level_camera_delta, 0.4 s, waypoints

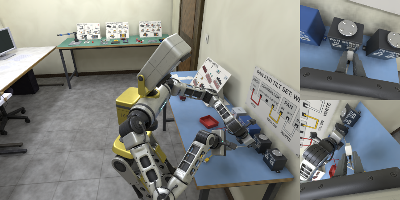R 367 671 683, 71 59 38, -13 64 -76, 16. L 565 774 795, 69 72 6, 8 0 -100, 16. Base. Camera 1627, -1 51 86, 100 2 0

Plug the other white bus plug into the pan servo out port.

R500500500500500500484 L514500501500500500484 B500500500
